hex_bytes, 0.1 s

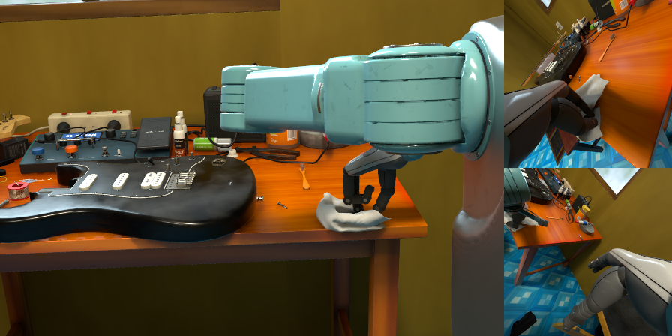R 504 253 1008, 0 100 0, -44 0 90, 96, tips 15 -12 123, 21 106 124, 4 106 125. L 175 438 1003, -1 100 0, 90 1 -45, 0, tips 15 -40 123, 17 -56 125, 6 -44 70. Camera 453, -1 33 94, 100 4 0

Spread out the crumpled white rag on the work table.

80180080080080080000080080080080080080080080080080484A7FD7FF7FE6B0FFF800800800800800800800801813
